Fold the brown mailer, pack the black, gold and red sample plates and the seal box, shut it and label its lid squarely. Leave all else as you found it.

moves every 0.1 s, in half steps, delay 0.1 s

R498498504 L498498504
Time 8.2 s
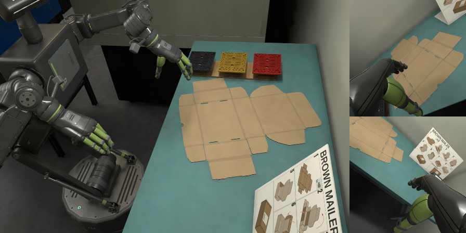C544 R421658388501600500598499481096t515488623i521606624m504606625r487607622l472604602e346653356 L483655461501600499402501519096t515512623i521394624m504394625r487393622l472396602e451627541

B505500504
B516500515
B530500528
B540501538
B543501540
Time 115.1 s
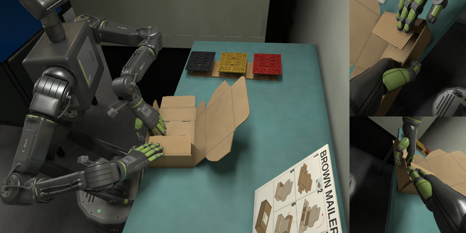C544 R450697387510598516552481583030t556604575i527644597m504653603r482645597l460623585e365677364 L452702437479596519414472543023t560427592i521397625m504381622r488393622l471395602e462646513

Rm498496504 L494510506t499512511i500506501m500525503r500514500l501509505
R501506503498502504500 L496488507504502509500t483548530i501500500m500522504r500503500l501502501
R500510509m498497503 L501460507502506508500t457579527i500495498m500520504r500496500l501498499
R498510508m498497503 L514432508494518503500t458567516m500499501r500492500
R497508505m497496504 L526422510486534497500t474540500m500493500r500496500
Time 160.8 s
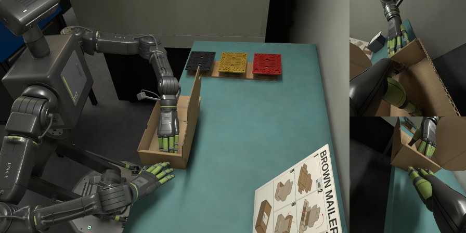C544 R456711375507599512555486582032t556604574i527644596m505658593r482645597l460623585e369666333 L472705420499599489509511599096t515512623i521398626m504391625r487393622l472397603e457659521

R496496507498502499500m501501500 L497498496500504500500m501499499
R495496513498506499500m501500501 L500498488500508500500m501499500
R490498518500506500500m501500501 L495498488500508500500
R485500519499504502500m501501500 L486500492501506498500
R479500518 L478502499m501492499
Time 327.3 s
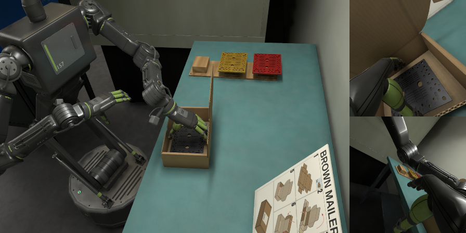C544 R424682450532588535559453565096t515488623i521601626m504606625r488606621l472604602e330671387 L492702425499600496401500516096t515521618i521384619m504385621r488383616l472389597e453662507

L495458504t500491503i500508503m500504501
L495436504t500475506i500515505m500509502
L495424504t500501500i500499500m500499500
L495424504t500509497e514464492
L495448504
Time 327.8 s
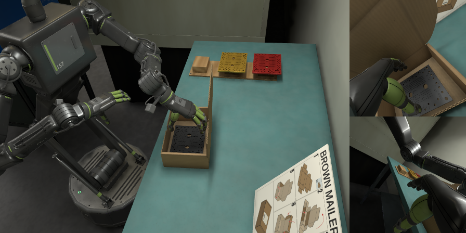C544 R424682450532588534559453565096t515488623i521601626m504606625r488606621l472604602e330671387 L491687425499600496401500516096t515510622i521392622m504389622r488386617l472389597e455658506

hold
L500496504
hold
L499498506t500502499i500497498m500497498r500497498l500497498
L483500543504498500500t500509495i500486489m500489491r500487490l499491491
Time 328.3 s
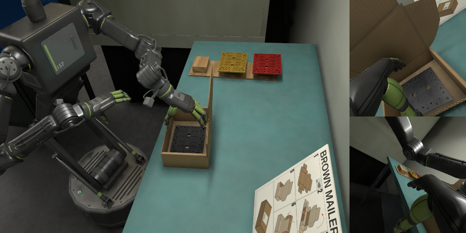C544 R424682450532588534559453565096t515488623i521601626m504606625r488606621l472604602e330671387 L491683425499600496401500517096t515520619i521387620m504386622r488386617l472389597e457655506

L466500591509492500500t503517488i500486489m500485488l497487487e524524564
L468500620510492499500t499513490i500488490e543506592
L479504630508494498500t499507492m500493494r500494495e544496607
L497506633505498498500e533502614
L513506630504500497500m500499499e520510621
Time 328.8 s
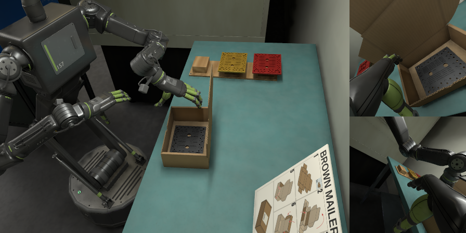C544 R424682450532588535559453566096t515488623i521601626m504606625r488606621l472604602e330671387 L485684452501600502401501511096t515536607i521371608m504370609r488371606l469375584e464657524

L531506627501502498500e513504626
L547506622498504499500
L558506619498504499500
L565506614498504499500
L573506609498504499500
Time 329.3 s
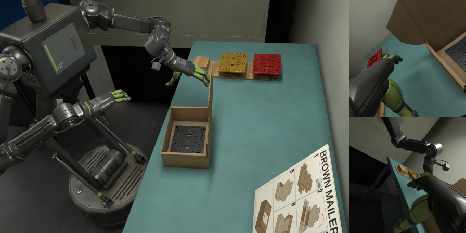C544 R424682450532588534559453565096t515488623i521601626m504606625r488606621l472604602e330671387 L496686484503600501401503514096t515536606i521371607m504370608r488369605l469375584e466658559

L577504604498504499500
L583504598498504499500
L588506594
L592504590500502500500
L595502584499504502500
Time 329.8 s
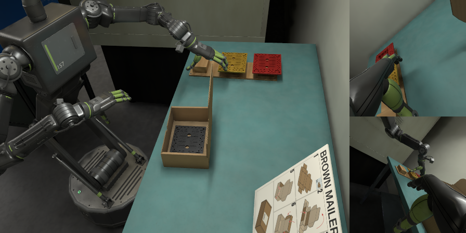C544 R424682450532588534559453566096t515488623i521601626m504606625r488606621l472604602e331671387 L519688512503600500402503518096t515536606i521371607m504370608r488369605l469375584e460652583

L601500578499504502500
L607498571500504500500
L605498558502506501500
L601496549502506501500
L577494534500504500500
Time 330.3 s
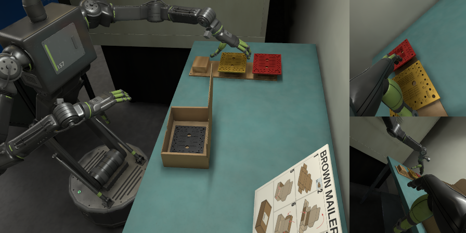C544 R424682450532588534559453566096t515488623i521601626m504606625r488606621l472604602e331671387 L548689531500600500403500523096t515536606i521371607m504370608r488369605l469375584e461649583

L536496513
hold
hold
hold
hold
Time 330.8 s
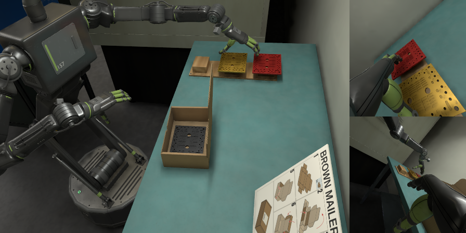C544 R424682450532588534559453566096t515488623i521601626m504606625r488606621l472604602e330671387 L555688534500600500403500524096t515536606i521371607m504370608r488369605l469375584e465648576

hold
L496498495
L494496494
hold
hold
L496500500
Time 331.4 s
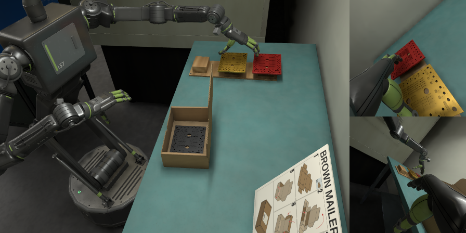C544 R424682450532588534559453566096t515488623i521601626m504606625r488606621l472604602e331671387 L555688533500600500403500524096t515536606i521371607m504370608r488369605l469375584e465648576

L481512501495500497500
L466524504491500495500
L460530506489500494500
L464528503491500495500e476504539
L477528501495500497500
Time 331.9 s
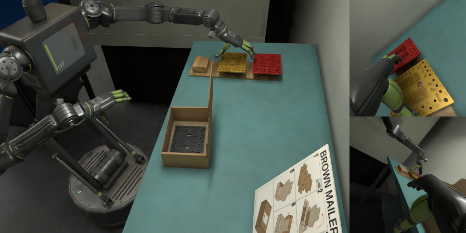C544 R424682450532588534559453566096t515488623i521601626m504606625r488606621l472604602e330671387 L550693534503600495403504524096t515536606i521371607m504370608r488369605l469375584e460650584

L489528499
L496530498
L496526498
L497514501
hold
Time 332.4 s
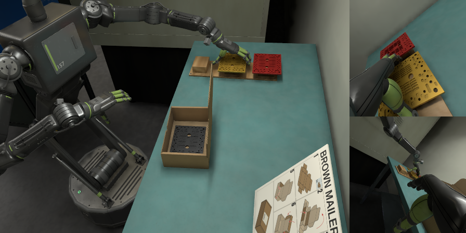C544 R424682450532588534559453566096t515488623i521601626m504606625r488606621l472604602e330671387 L547702534504600493403506524096t515536606i521371607m504370608r488369605l469375584e458652587

hold
L496496498
Lt500496504i500506505m500506505r500506505l502505506
Lt500488510i500512510m500512510r500512510l503510511
Li500512509m500512509r500512510l502511511
Lt501496505i500499499m500512509r500507505l501510509
